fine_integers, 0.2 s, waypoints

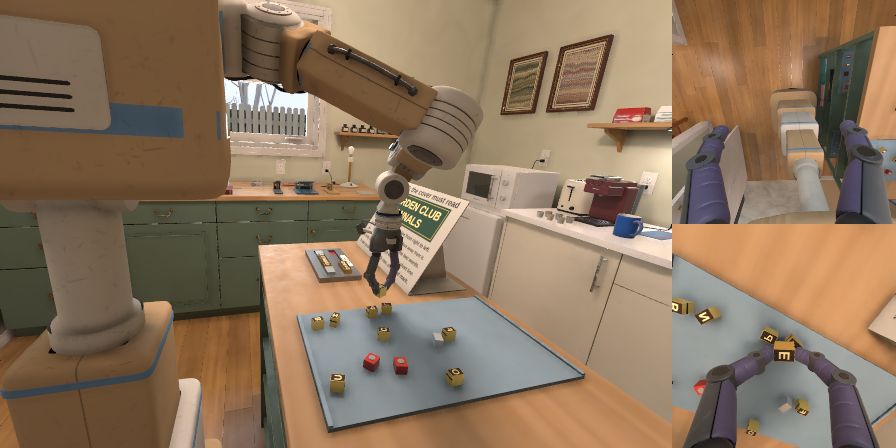R 67 -540 80, 0 0 -100, 44 -90 0, 18, tips 0 -17 145, 0 17 146. L 400 89 401, 0 0 -100, 0 -100 0, 126, tips 0 75 146, 0 -74 147. Base. Camera -535 -234 416, 92 -28 -27, -28 -96 6
6657,-53962,8036,30581,7041,-2,1814,0,-1745,14535,0,1729,14604,39990,8910,40099,-31395,0,29,12610,0,7457,14601,0,-7409,14653,0,0,0

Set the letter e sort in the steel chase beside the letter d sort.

9918,-53815,8159,29136,11899,65,296,0,-442,14037,0,-171,13804,40017,8895,40102,-31397,4,10,12610,0,7458,14601,0,-7409,14653,0,-2,-1
